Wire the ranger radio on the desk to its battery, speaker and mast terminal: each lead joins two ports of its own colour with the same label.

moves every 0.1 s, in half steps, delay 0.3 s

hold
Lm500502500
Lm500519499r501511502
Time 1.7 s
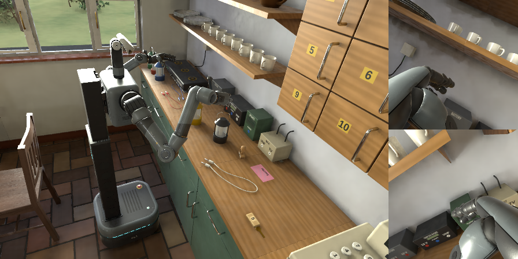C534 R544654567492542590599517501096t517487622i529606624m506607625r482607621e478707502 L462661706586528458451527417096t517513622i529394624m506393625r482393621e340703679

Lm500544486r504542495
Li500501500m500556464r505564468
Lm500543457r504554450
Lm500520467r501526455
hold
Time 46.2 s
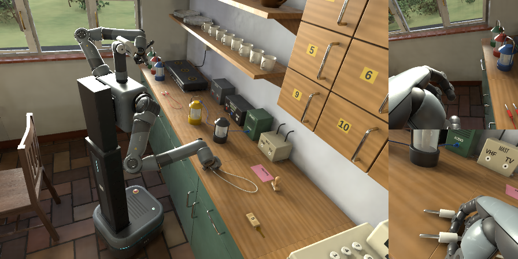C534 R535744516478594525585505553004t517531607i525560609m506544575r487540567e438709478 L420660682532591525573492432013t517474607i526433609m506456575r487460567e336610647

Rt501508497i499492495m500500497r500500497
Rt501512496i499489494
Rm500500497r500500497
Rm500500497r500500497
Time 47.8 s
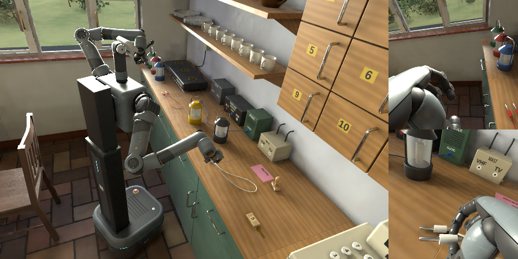C534 R538729518479594526590507544002t516532607i525556608m506545564r487542557e443706475 L420660682533591525573492432013t517474607i526433609m506456575r487460567e336610647

R536494522496536508500
R536494522498536507500
R539494523498534507500
R539494523498534507500
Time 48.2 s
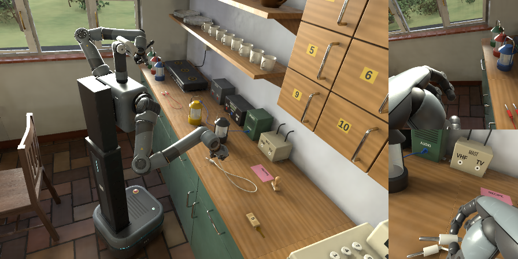C534 R547727523481594529597514518002t516532607i525556608m506545564r487542557e451707476 L420660682532591525573493432013t517474607i526433609m506456575r487460567e336610647

R536496522498536507500
R536494522499536506500
R538494521501534507500
R536494522501534507500
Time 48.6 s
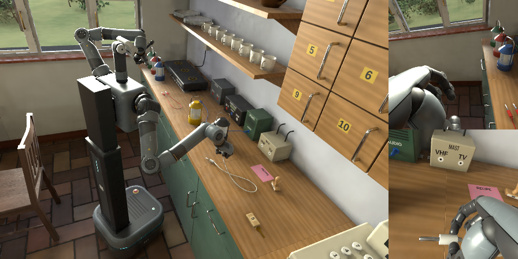C534 R555726528484593533598520491002t516532607i525556608m506545564r487542557e462708478 L420660682532591525573493432013t517474607i526433609m506456575r487460567e336610647

R536494522501536507500
R536496522501536507500
R536500522502534509500
R536504522503534507500
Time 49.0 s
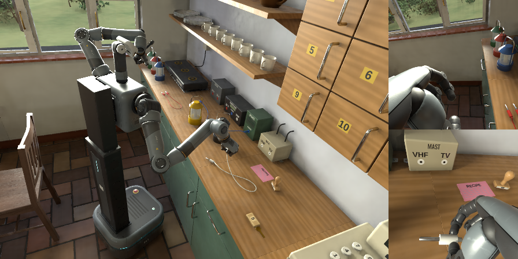C534 R564724533488592537590526465002t516532607i525556608m506545564r487542557e473709482 L420660682533591525573492432013t517474607i526433609m506456575r487460567e336610647

R536508522502534506500e543498527
R536510522502534506500e541496529
R536512522505534506500
R536512522505536506500
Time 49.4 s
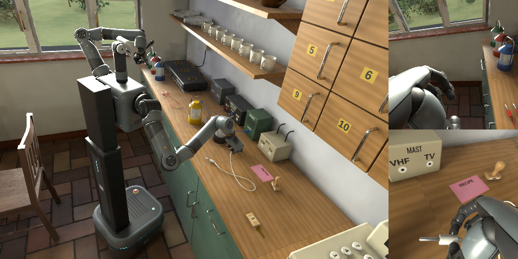C534 R571725537493591541578531446002t516532607i525556608m506545564r487542557e481709487 L420660682533591525573492432013t517474607i526433609m506456575r487460567e336610647

R535512521505536506500
R535512521505534503500
R536514522505534503500
R536514522507534505500
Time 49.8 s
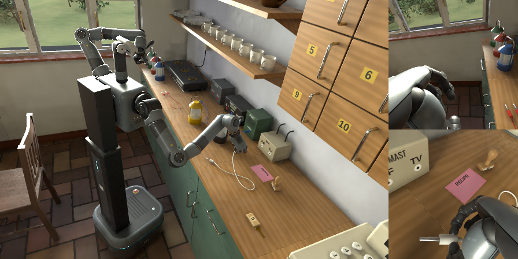C534 R579728542500589545559537428002t516532607i525556608m506545564r487542557e490709494 L420660682533591525573493432013t517474607i526433609m506456575r487460567e336610647

R536512522507536505500
R536512522505536503500
R536512522507534502500
R536512522507534502500e525494541
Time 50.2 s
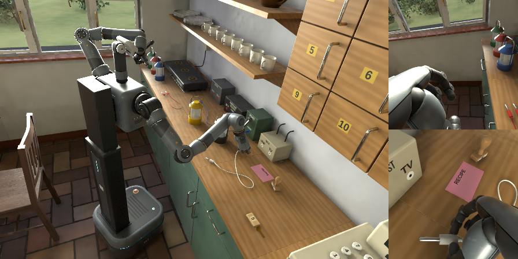C534 R588731547509587549537542417002t516532607i525556608m506545564r487542557e497710504 L420660682533591525573492432013t517474607i526433609m506456575r487460567e336610647

R533514522507534502500e525490541
R532512521507534502500e522492544
R527510517507528502500
R520506512503520500500
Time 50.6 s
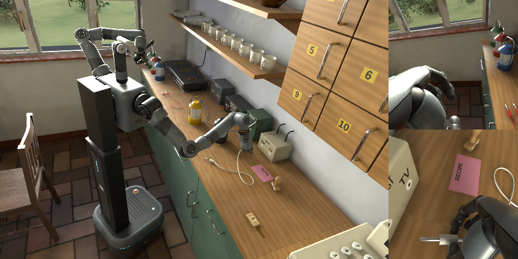C534 R597734552521585549510548413002t516532607i525556608m506545564r487542557e505709516 L420660682533591525573492432013t517474607i526433609m506456575r487460567e336610647

R511502507502510499500
hold
hold
R511502507498500507500
